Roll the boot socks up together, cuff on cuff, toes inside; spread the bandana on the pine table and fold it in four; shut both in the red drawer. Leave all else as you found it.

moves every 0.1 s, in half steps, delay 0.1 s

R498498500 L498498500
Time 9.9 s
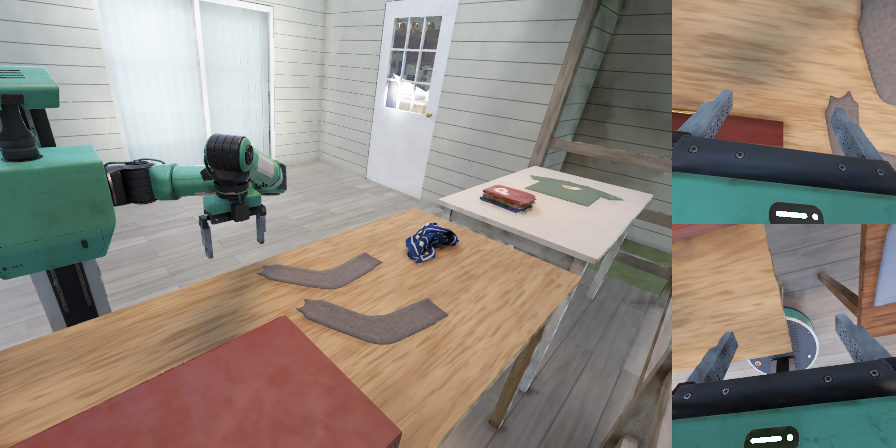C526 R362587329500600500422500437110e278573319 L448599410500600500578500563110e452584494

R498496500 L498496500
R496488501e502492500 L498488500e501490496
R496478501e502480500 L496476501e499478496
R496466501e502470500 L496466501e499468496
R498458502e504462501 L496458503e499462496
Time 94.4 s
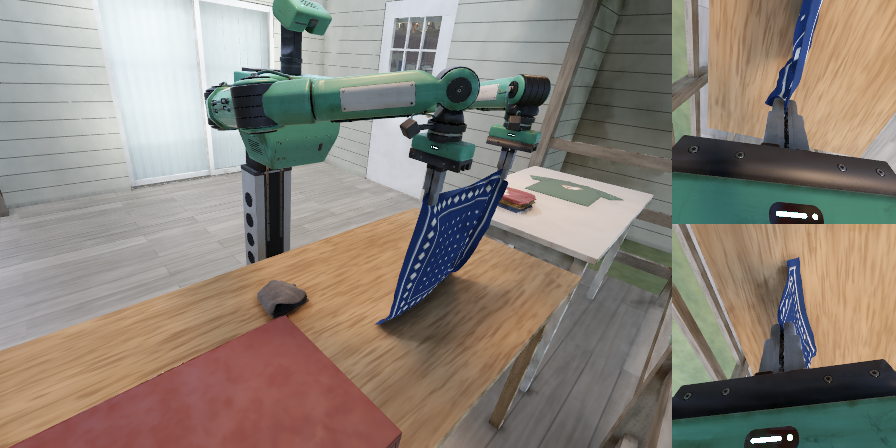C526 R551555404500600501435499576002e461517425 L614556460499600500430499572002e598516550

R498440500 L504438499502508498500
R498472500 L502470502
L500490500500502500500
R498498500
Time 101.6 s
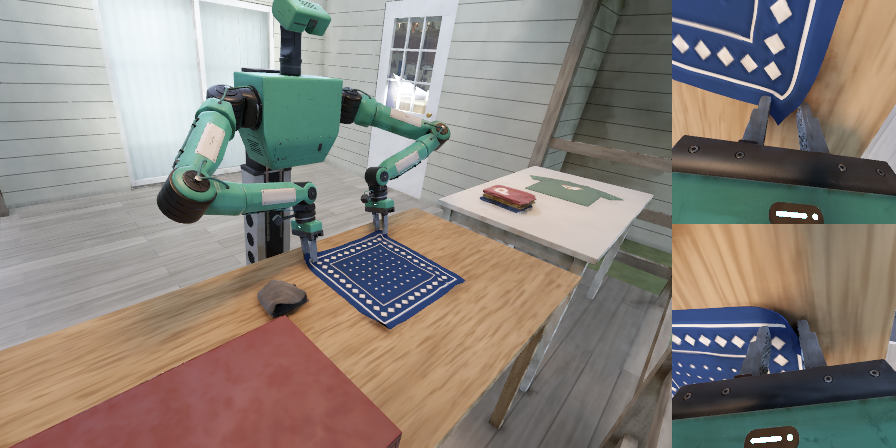C526 R488645475518596480437527573030e421571417 L553645531518596480437527573030e607562602

R468490535532500528500 L468490535532500528500
R460484545535500530500 L462482544533500530500
R470458535525500521500 L470456533525500521500
R490432510512500510500 L490432510512500510500e507460496
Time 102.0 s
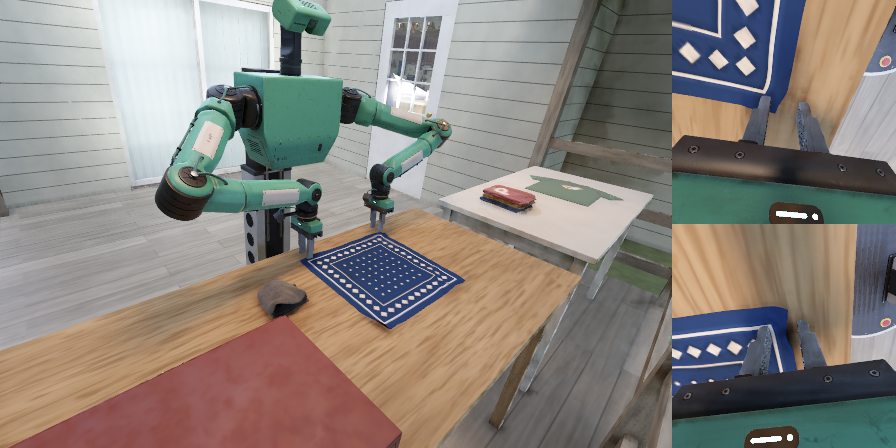C526 R483644481500600499435501576030e420569416 L547643537501600499435501576030e607559601

R518420478502500502500 L518422476502500502500
R541426451497500496500 L541426449497500496500
R558432435495500495500e508442488 L556430434495500495500
R563436430493500495500 L561436426495500495500
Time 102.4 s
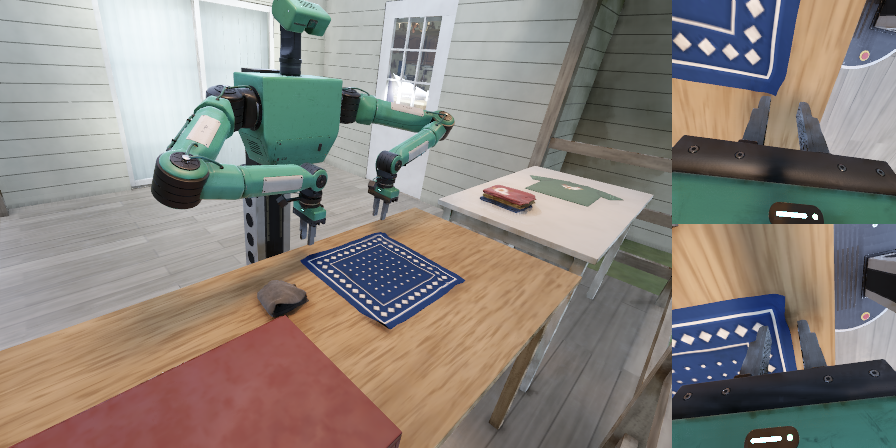C526 R485629478498600504435496576030e420560414 L550629534498600503435496576030e609551601

R571440428 L561440418
R574446432498500498500 L556446415498500498500
R578450433 L555450411e501472447
R578452433 L553452412e501470445
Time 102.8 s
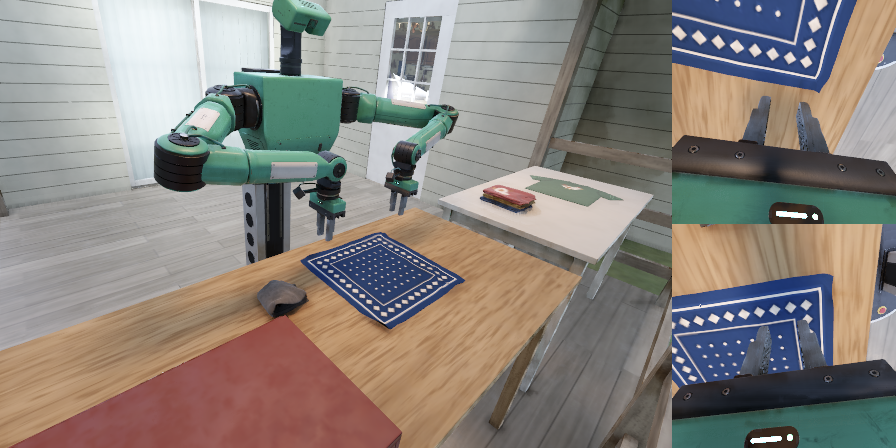C526 R500617464499600501435499576030e423551412 L562616517499600501435499576030e610544595

R576452433 L554452414500500498500
R578450433 L554452414
R578450433 L553452412
R575454436e549474508 L550454416
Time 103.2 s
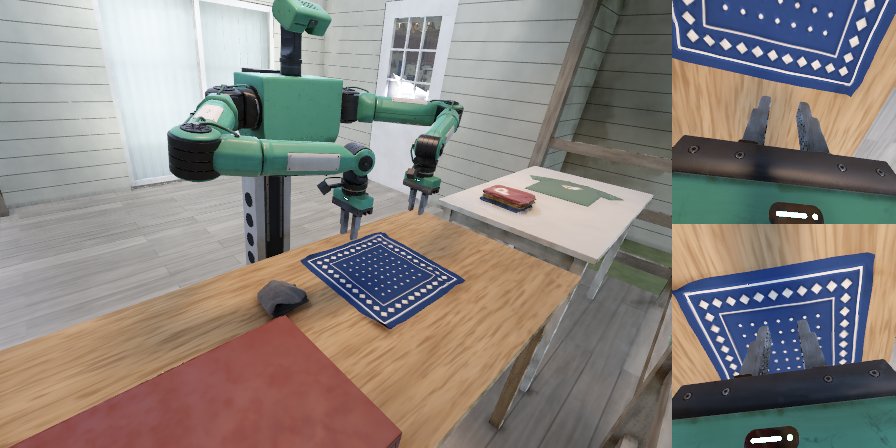C526 R517607449499600501435499576030e431545413 L574607499500600501435499576030e609539583

R561462447e540478508 L543460430
R543472463e534482507 L531470451
R523484481e519492504 L513484475
R505492495e509500502 L502492491
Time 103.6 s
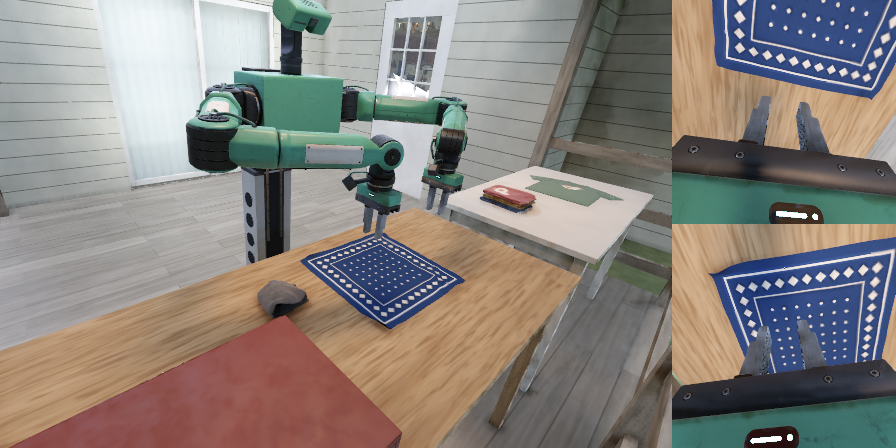C526 R530599438499600501435499576030e440540414 L583599484499600501435499576030e608535573

L498496500
hold
hold
hold
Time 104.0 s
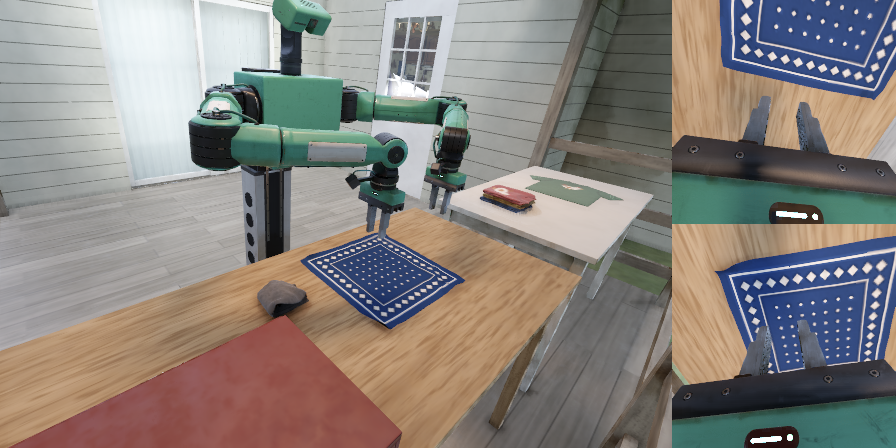C526 R531598437500600500435499576030e440540414 L584598483500600501435499576030e608535572

R500498500 L500500500
R502498500 L500500500
hold
L498498500
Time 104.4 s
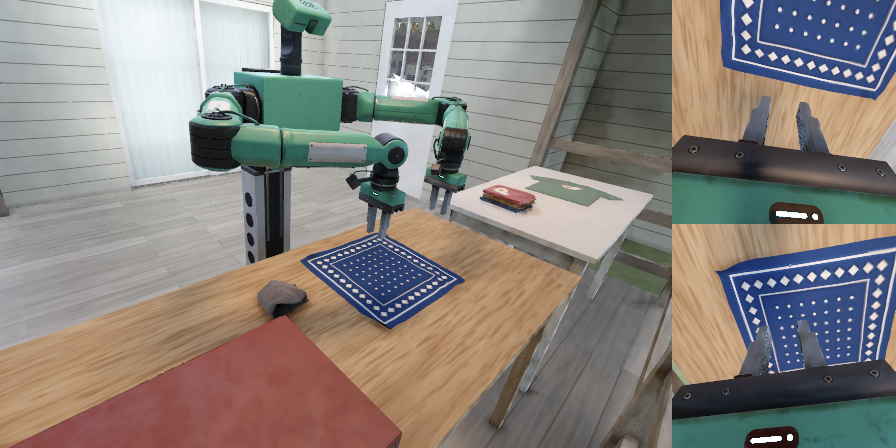C526 R531599437500600500435499576030e441540415 L584598483500600501435499576030e608535572

hold
hold
R502510489500500500504 L507510493500500500505
R505524476500500500510 L517524484500500500510
R514546456 L533546471
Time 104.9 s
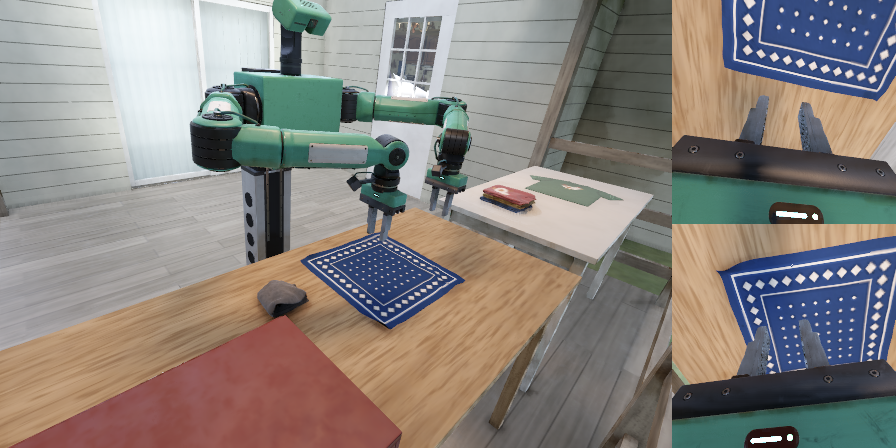C526 R532600436500600500435500576040e441540415 L585600482500600501435499576040e608536571

R519564441502502500500 L545562458
R521576432 L552576453502502500500
R520582429 L552582453
R521584432500500500500 L550588455500502500500
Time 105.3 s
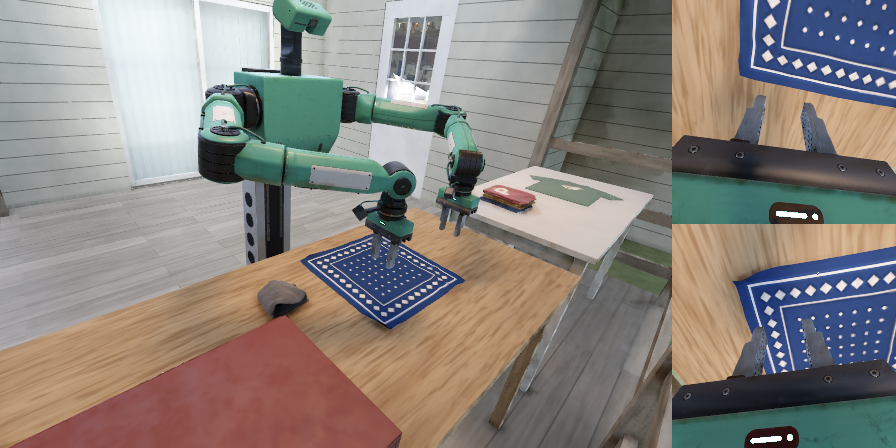C526 R536614423499600502436498576040e443547416 L595613473499600502435498576040e606542564

R520588437 L547590458
R518588447500500500500 L540590463
R514588456 L531588471500500500500
R509570472498502500500 L521570482
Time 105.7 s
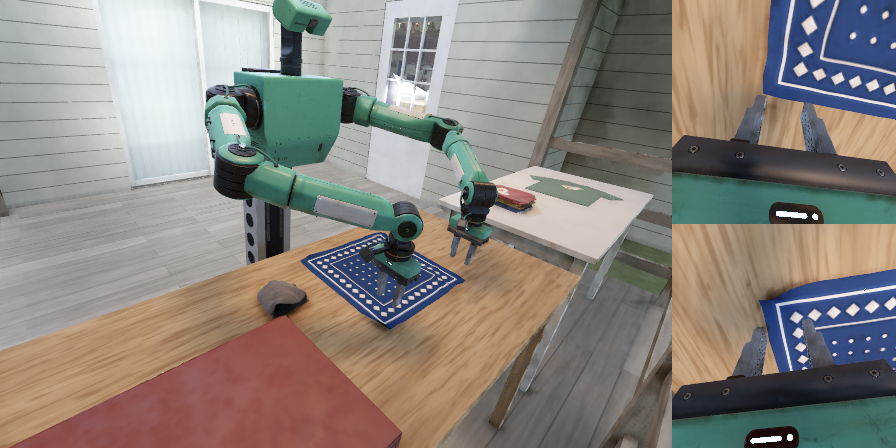C526 R540632411498600503436497576040e449556419 L604632464498600503436497576040e601552554

R503546485498502500500 L512546489
R501520496 L505520497
hold
hold
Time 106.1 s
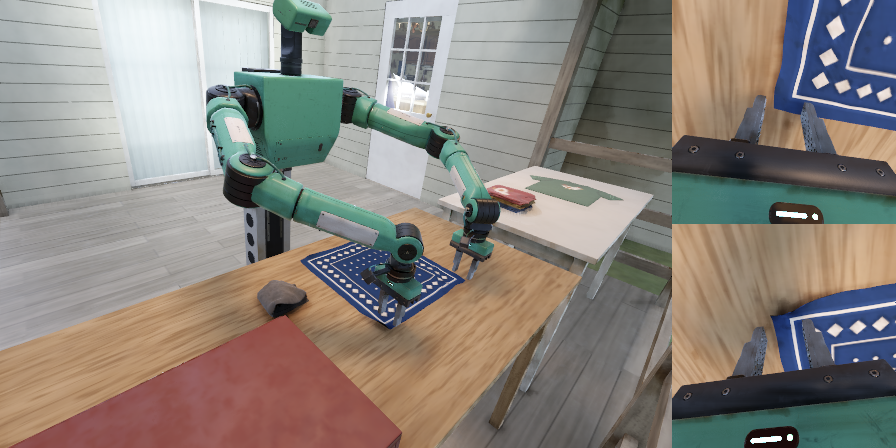C526 R541641407498600502436497577040e453561422 L607641462498600503436497576040e597558549

hold
hold
R498502500
R498506500
R500508500
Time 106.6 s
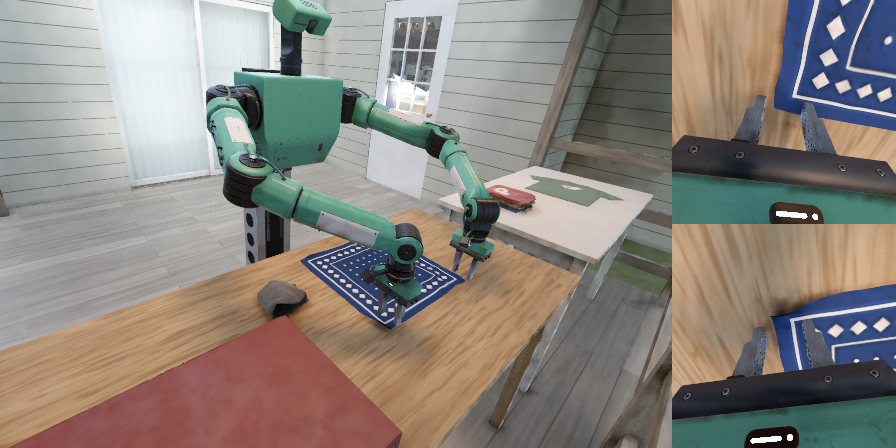C526 R541642407498600502436497577040e453562422 L607641462498600503436497576040e598558549

R500508500
hold
hold
hold
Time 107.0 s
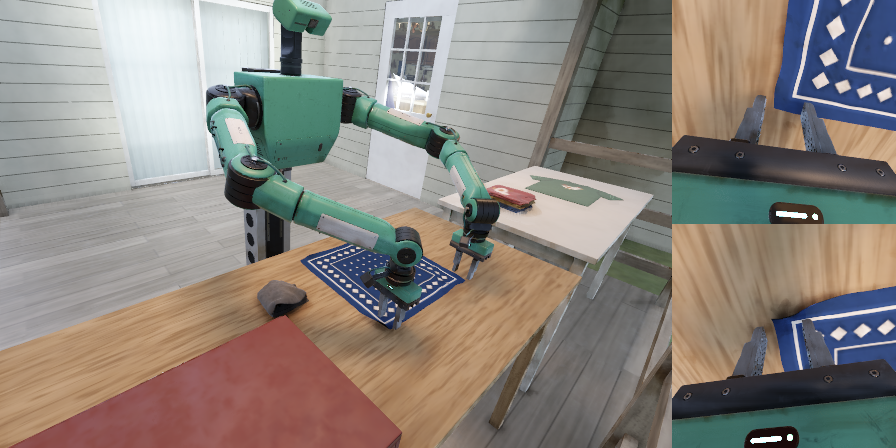C526 R542643407498600502436497577040e454563422 L607641462498600503436497576040e598558549

hold
hold
hold
R498496502
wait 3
R498512500 L498516500
R498536502 L498546500
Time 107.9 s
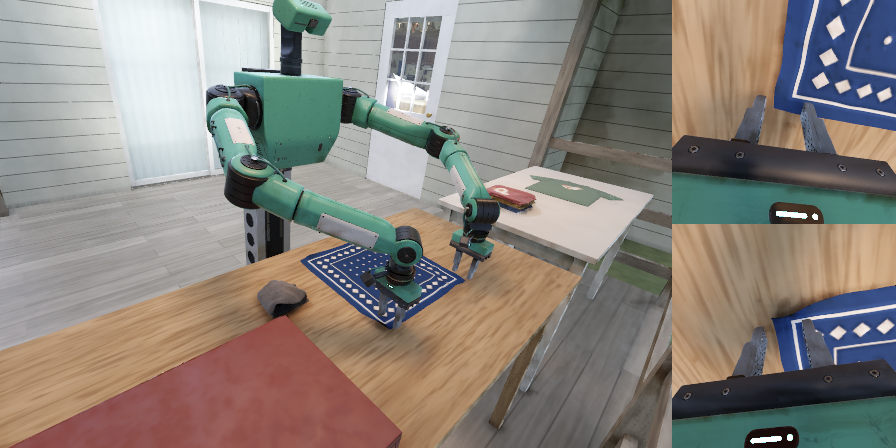C526 R542643407498600502436497577040e454562422 L607641462498600503436497576040e598558549

R498544502 L498554502
R498528500 L500532502
hold
R498512500 L498512502
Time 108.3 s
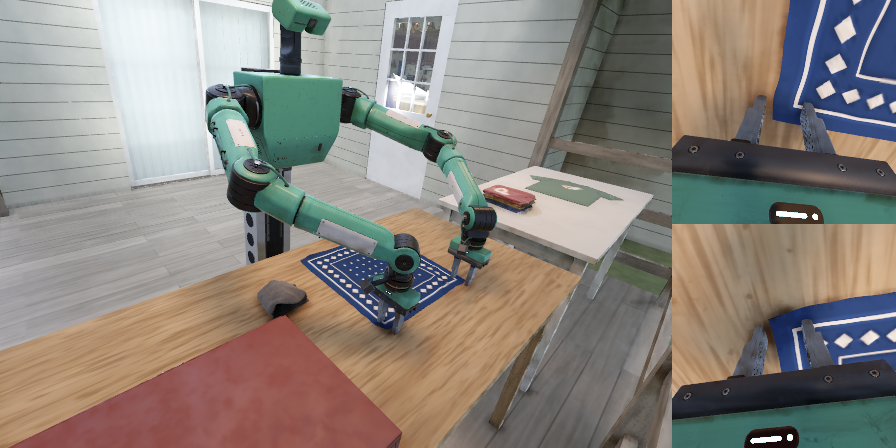C526 R542648407499600502436498577040e455565424 L607647462499600502435498576039e596562548

R496510501502500502494 L498510502502500500494
L496508503
R495508505500500502492 L495506505500500502492
R493506506
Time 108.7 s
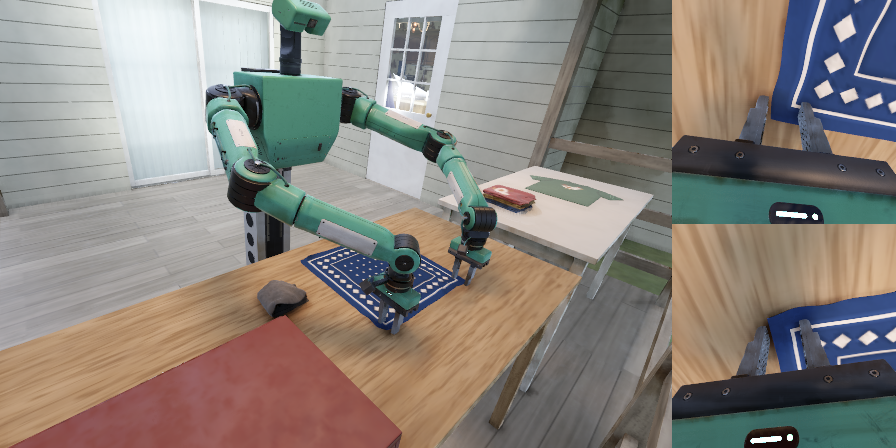C526 R542648407499600502436498577034e455565424 L607647462499600502435498576034e596562547

R493506507500500500490 L495504505500502500490
R493504506502500500490 L495504507502502500490
R495504503502500500491 L497504505500500500491
R495506503500500500492 L497504505500500500492
